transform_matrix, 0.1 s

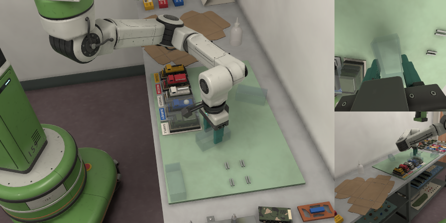R 704 31 56, 0 0 -100, 65 -76 0, 47. Base. Camera 802 -723 935, -22 67 -71, 97 23 -8
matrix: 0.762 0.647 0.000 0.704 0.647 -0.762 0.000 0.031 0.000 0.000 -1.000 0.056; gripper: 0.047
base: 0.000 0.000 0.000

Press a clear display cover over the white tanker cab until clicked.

matrix: 0.771 0.637 0.000 0.697 0.637 -0.771 0.000 0.039 0.000 0.000 -1.000 0.092; gripper: 0.037
